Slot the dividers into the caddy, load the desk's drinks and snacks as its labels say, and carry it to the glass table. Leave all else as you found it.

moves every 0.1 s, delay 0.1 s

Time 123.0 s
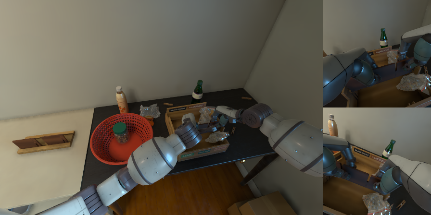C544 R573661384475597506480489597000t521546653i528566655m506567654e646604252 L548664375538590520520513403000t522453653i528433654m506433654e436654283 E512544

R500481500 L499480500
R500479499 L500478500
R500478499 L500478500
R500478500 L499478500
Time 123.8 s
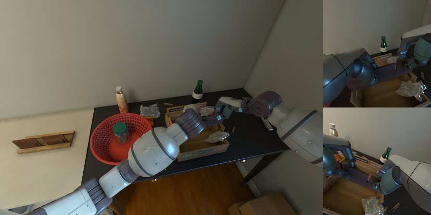C544 R573646383475597505480490597000t521546653i528566655m506567654e649598253 L547649374538590520520513403000t522453653i528433654m506433654e439651287 E512544

hold
Rt500517494i501486494m500497499
Rt500506498i500495498m500499499
Rt500499500i499500500m500501500
Ri499500500
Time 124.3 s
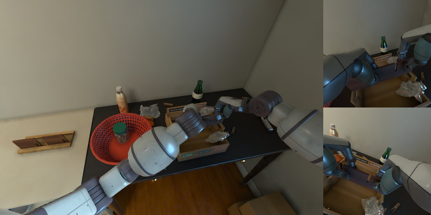C544 R573646383475597505480490597002t521545653i529566655m506568654e649598253 L547649375538590520520513403000t521453653i528433654m506433654e439651287 E512544

Ri500501500m500501500 Lt497480492
Rt500500499m500501500
Rt500498500i500503500m500503500
Rt500493500i500508499m500507500
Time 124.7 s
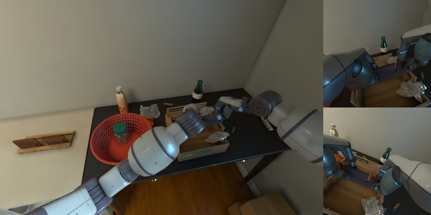C544 R573646383475597505480490597005t521543653i528568655m506569654e649598253 L547649375538590520520513403000t521453653i528433654m506433654e439651287 E512544

Rt500489500i500514499m500510500
Rt500489500i501513499m500512500
Rt500490500i501512500m500512500
Rt500490500i501510500m500511500
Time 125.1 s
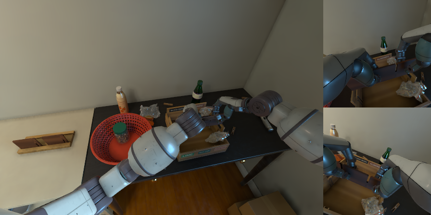C544 R573646383475597505480490597029t521532653i529582654m506581654e649598253 L547649375538591520520513403000t521454653i528433654m506433654e439651287 E512544

Rt500489500i501510500m500511500
Rt500489500i500510500m500511500
Rt500489500i500511500m500511500
Rt501489500i500511500m500511500
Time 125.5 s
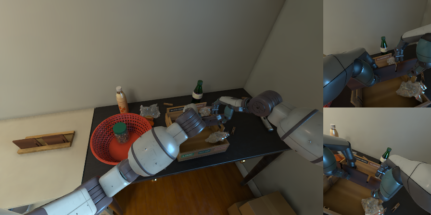C544 R573646383475597505480490597056t521519653i530595654m506596654e649598253 L547649375538591520520513403000t520454653i528433654m506433655e439651287 E512544

Rt501493500
Rt500497500
Rt500501500
Rt500501500
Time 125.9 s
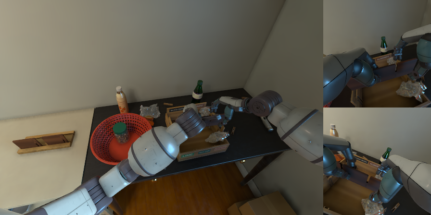C544 R573646383475597505480490597072t521512653i530604654m506605654e649598253 L547649375538591520520513403000t520454653i528433654m506433655e439651287 E512544

Lt499479493m500508496
hold
hold
hold
L497500499
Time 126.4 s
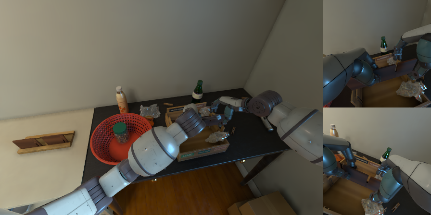C544 R573646383475597505480490597072t521512653i530604654m506605654e649598253 L547649375538591520520513403000t520454653i528433654m506433654e439651287 E512544

L484499497
L468499495
L459500494e463500489
L458500493e461499489
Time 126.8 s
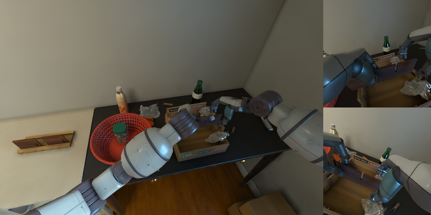C544 R572646383474597505480490597072t521512653i530604654m506605654e649598253 L537649373538590520520513403000t520454653i528433654m506433654e429652284 E512544

L459499493e461497489
R501501500499500499500 L461500493e463497487
R502505498497501497500 L470503496e471497488
R502510496493501495500 L480508497e480498490
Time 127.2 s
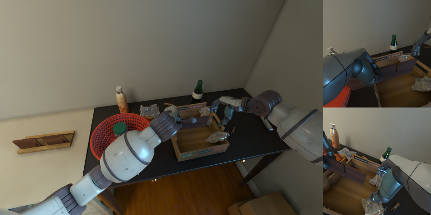C544 R573647383476597503480492598072t521512653i530604654m506605654e649598254 L521649370538590520520513403000t520454653i528433654m506433654e414651279 E512544

R502514494492502494500 L490511499
R502513495491502494500 L497509500
R502513495491502493500 L500506500
R502513495491502493500
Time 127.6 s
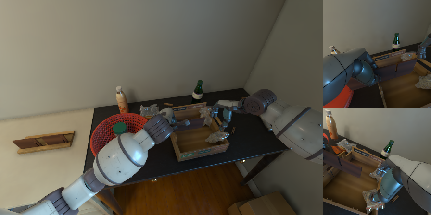C544 R574652381484598492483505598072t521512653i530604654m506605654e647598259 L519651370538590520520513403000t520454653i528433654m506433654e411651277 E512544

R502514495491502493500
R503512496492502494500
R501507498495501496500
hold
